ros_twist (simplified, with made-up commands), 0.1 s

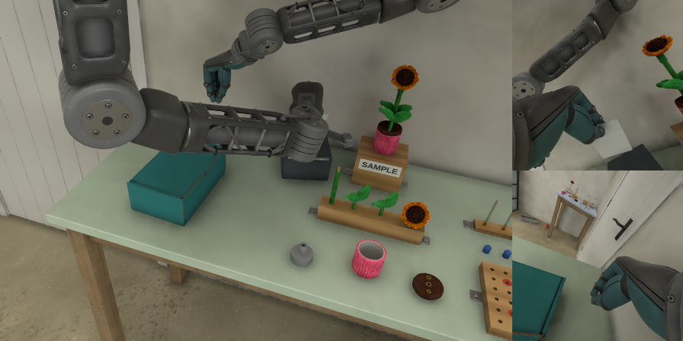R 427 -4 959, 5 4 -100, 87 49 6, 0, tips 15 43 124, 21 53 125, 4 50 125, -13 51 122. L 259 -175 985, 58 -41 -70, -65 29 -70, 0, tips 15 -38 124, 22 -47 125, 4 -51 125, -12 -48 120. Base. Camera -459 291 1452, 72 -34 -61, -39 -92 5

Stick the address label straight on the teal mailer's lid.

right_twist: {linear: {x: 0.000, y: 0.000, z: 0.000}, angular: {x: 0.00, y: 0.00, z: 0.00}}
right_gripper: {position: 0.000}
right_thumb: {thumb_x: 0.000, thumb_y: 0.000, thumb_z: 0.000}
right_index: {index_x: 0.000, index_y: 0.000, index_z: 0.000}
right_middle: {middle_x: 0.000, middle_y: 0.000, middle_z: 0.000}
right_ring: {ring_x: 0.000, ring_y: 0.000, ring_z: 0.000}
left_twist: {linear: {x: 0.000, y: 0.000, z: 0.000}, angular: {x: 0.00, y: 0.00, z: 0.00}}
left_gripper: {position: 0.000}
left_thumb: {thumb_x: 0.000, thumb_y: 0.000, thumb_z: 0.000}
left_index: {index_x: 0.000, index_y: 0.000, index_z: 0.000}
left_middle: {middle_x: 0.000, middle_y: 0.000, middle_z: 0.000}
left_ring: {ring_x: 0.000, ring_y: 0.000, ring_z: 0.000}
cmd_vel: {linear: {x: 0.154, y: 0.175}, angular: {z: -0.22}}
